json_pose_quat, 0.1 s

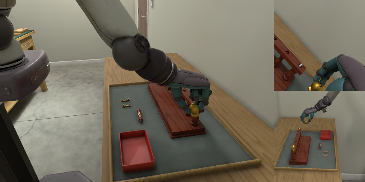R 597 -208 1000, 28 -7 -96, 94 20 27, 18, tips 15 32 124, 23 64 125, 6 64 124, -10 43 56, -22 42 51. Base. Camera 393 -567 1265, 13 87 -48, 99 -16 -2
{"arm": {"position": [0.597, -0.208, 1.000], "rotation": [0.133, 0.629, 0.763, 0.064], "gripper": 0.018, "thumb": [0.015, 0.032, 0.124], "index": [0.023, 0.064, 0.125], "middle": [0.006, 0.064, 0.124], "ring": [-0.010, 0.043, 0.056], "little": [-0.022, 0.042, 0.051]}, "base": [0.000, 0.000, 0.000]}

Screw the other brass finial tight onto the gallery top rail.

{"arm": {"position": [0.614, -0.189, 1.018], "rotation": [0.123, 0.730, 0.673, 0.000], "gripper": 0.003, "thumb": [0.019, 0.054, 0.116], "index": [0.021, 0.052, 0.121], "middle": [0.006, 0.054, 0.120], "ring": [-0.010, 0.043, 0.055], "little": [-0.021, 0.041, 0.052]}}
